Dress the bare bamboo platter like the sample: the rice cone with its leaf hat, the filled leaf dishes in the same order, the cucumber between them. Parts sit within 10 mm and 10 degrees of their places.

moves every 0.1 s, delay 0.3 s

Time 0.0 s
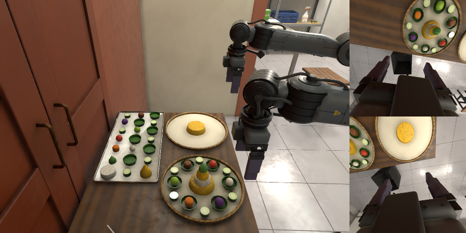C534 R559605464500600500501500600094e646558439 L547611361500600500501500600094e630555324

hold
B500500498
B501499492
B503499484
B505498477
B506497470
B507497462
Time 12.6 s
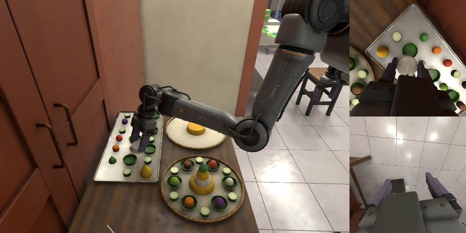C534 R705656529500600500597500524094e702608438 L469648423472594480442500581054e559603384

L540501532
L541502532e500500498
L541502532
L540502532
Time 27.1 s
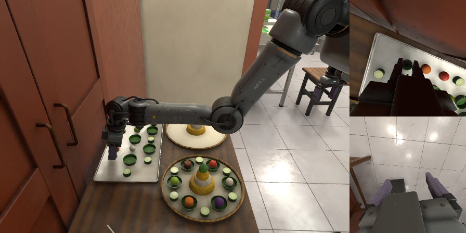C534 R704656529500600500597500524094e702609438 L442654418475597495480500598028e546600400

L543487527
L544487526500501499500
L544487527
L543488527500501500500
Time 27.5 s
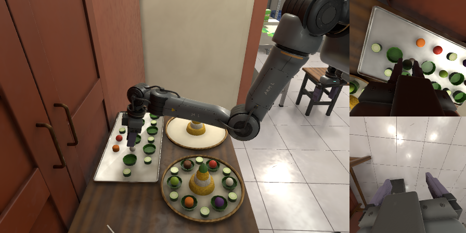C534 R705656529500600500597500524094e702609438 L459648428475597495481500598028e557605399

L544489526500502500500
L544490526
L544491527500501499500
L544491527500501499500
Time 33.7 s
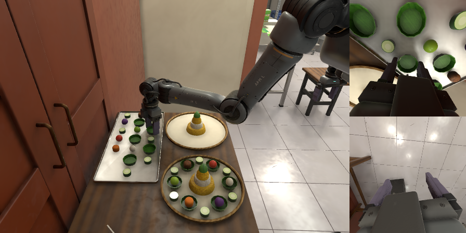C534 R705656529500600500597500524094e702608438 L475660463499600500442500581055e554602418

L539490507500500499500
L544497508
L540502507
L533504506
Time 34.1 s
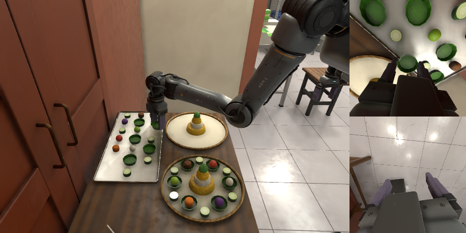C534 R705656529500600500597500524094e702608438 L483654465499600500442500581055e558604416

L523504504
L514504502
hold
L501501501
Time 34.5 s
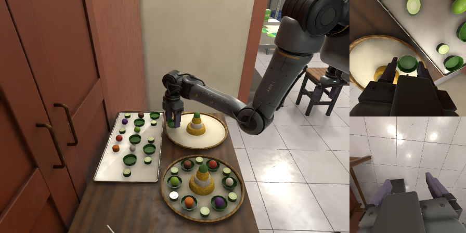C534 R705656529500600500597500524094e702608438 L500655468500600500442500582055e568607410

hold
L500500500
L500501500
L500506500
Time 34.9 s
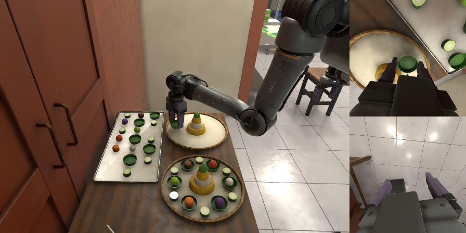C534 R705656529500600500597500524094e702608438 L502656468500600500442500581055e570607409

L500511500
L500512500
L500509500500500500510
L500504500500500500504
L500501500
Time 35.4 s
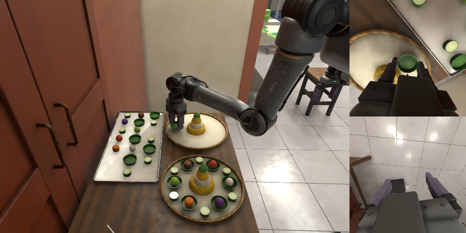C534 R705656529500600500597500524094e702608438 L502658468500600500442500581055e570608409

hold
hold
hold
L500499500
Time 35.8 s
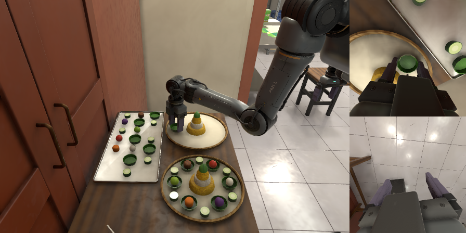C534 R705656529500600500597500524094e702608438 L502661468500600500442500581058e571608410

L499493498
L495486494
L484486483
L474489471500499500508
L468491463500492500500
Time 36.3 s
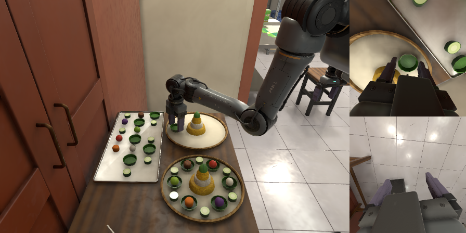C534 R705656529500600500597500524094e702608438 L501657467500600500442500581059e570608409

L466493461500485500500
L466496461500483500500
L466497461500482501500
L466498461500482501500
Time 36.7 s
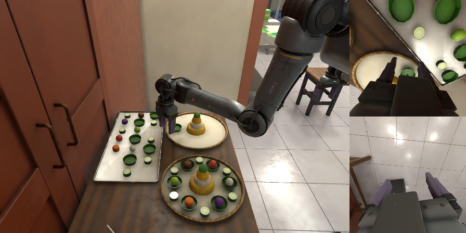C534 R705656529500600500597500524094e702608438 L488653452500600500433500574063e566607408

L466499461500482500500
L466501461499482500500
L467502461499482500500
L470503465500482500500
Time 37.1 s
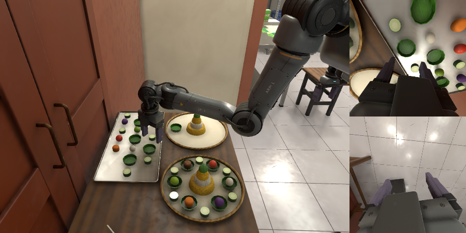C534 R705656529500600500597500524094e702608438 L475653437500600501417500556067e561606407

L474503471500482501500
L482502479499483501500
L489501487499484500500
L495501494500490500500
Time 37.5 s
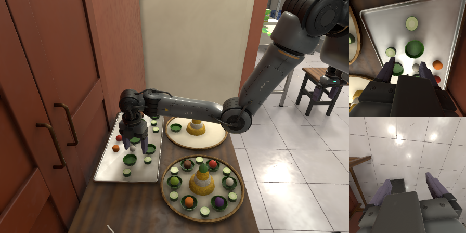C534 R705656529500600500597500524094e702608438 L461654420500600501405500530067e550602406

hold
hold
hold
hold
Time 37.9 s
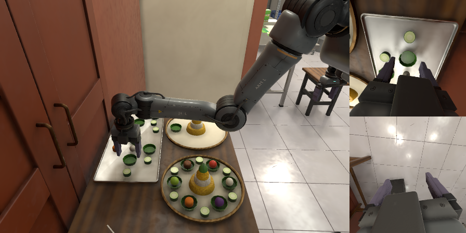C534 R705656529500600500597500524094e702608438 L457654415500600500401500512067e545600406

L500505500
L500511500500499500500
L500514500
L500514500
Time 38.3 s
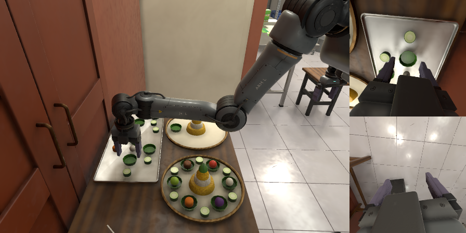C534 R705656529500600500597500524094e702608438 L457654415500600500401500512067e545600406

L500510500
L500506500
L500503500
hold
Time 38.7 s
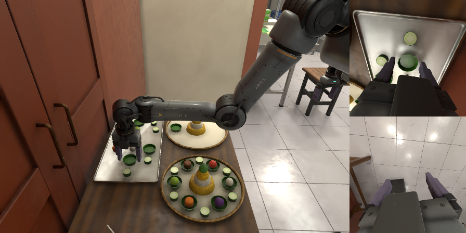C534 R705656529500600500597500524094e702608438 L457660415500600500401500511067e545600407

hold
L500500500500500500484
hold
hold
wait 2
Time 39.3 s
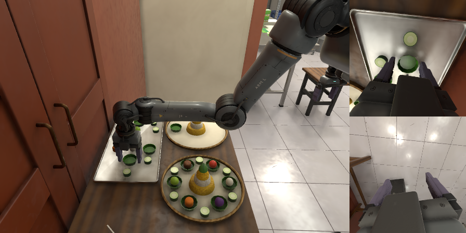C534 R705656529500600500597500524094e702608438 L457661415500600500401500511067e545600408

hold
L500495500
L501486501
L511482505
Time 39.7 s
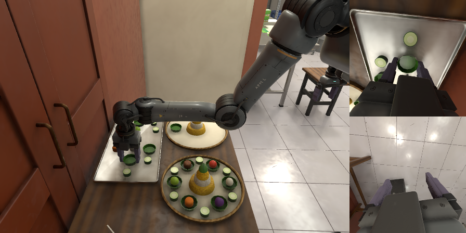C534 R705656529500600500597500524094e702608438 L457661415500600500401500511054e545600408

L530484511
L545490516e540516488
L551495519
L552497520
